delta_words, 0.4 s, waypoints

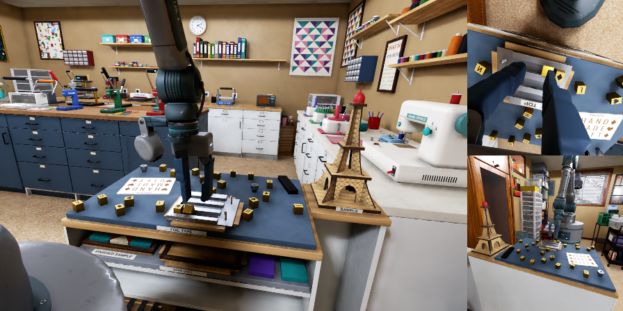R -97 258 510, 5 100 0, -98 5 22, 33. Base. Camera 340, 1 30 96, 100 -3 0

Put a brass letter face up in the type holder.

R near 8 ccw 46 B500500500
